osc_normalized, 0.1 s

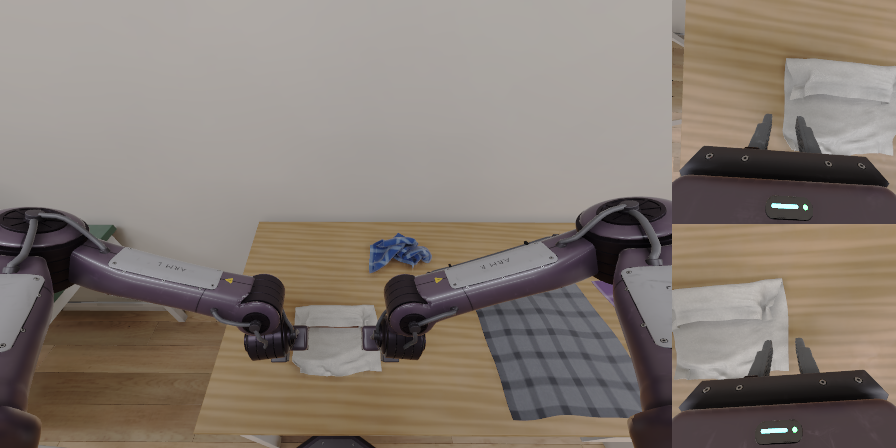R 374 -111 891, 34 0 -94, 1 -100 0, 32. L 374 115 891, 34 0 -94, 1 -100 0, 34. Base. Head 0 45. Camera 137 0 1532, 70 0 -71, 0 -100 0

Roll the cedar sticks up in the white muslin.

[-0.022, -0.012, 0.012, 0.002, 0.080, 0.013, 0.41, -0.020, 0.005, 0.015, 0.000, 0.077, -0.005, 0.39, 0.000, 0.000, 0.000, 0.000, 0.000]
